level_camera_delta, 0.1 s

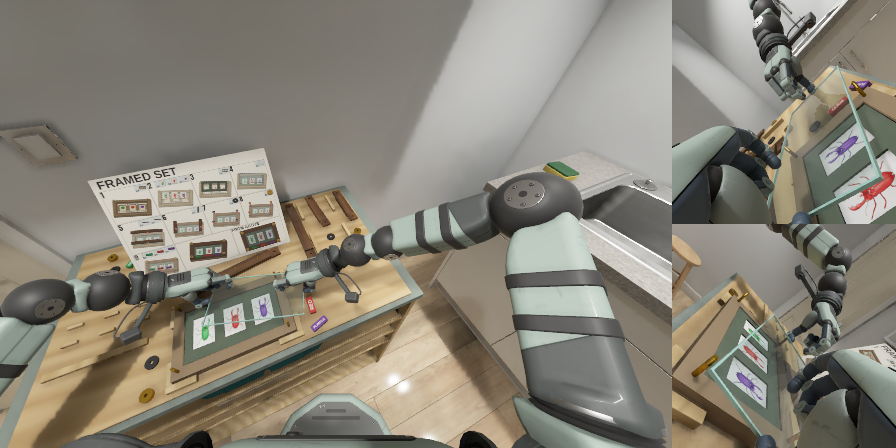R -105 520 256, -35 93 -3, -93 -36 -12, 28, tips 13 11 90, 13 67 91, 5 36 63, -8 34 56. L -277 513 242, 33 94 10, -81 34 -48, 29, tips 13 -11 91, 13 -68 92, 5 -36 62, -9 -34 55. Base. Head 0 47. Camera 1449, 0 73 68, 100 0 0

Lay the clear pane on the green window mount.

R473497493499488500497t499502499i500500500m500500500r500500500 L480500477499489500498t501499499m500500500r500500500 B500500500
